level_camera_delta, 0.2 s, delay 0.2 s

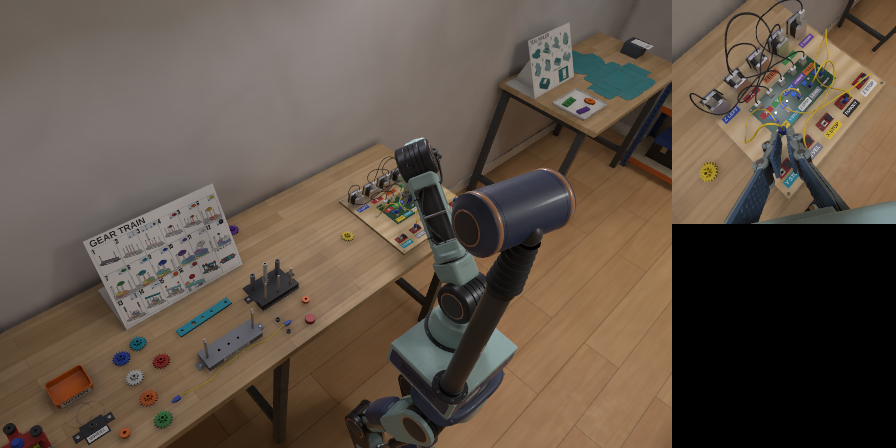R 380 1235 1387, 0 93 36, 98 -7 17, 11. Base. Camera 1384, 7 71 70, 100 -9 0

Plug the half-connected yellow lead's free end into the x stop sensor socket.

R501500500500500500489 B481509500
